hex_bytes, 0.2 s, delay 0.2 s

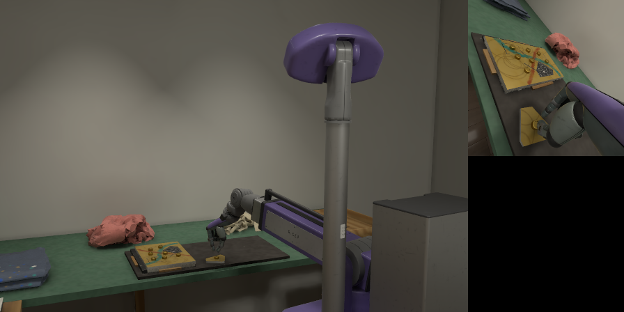R -66 542 1655, 1 100 -1, -79 1 62, 0, tips 16 38 120, 16 60 122, 6 34 83, -9 31 75, -17 31 67. Base. Camera 601, 0 12 99, 100 0 0

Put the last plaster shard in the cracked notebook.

804803806800800800EC18008008008027E88068008008008008008007FD7FE80C800800800
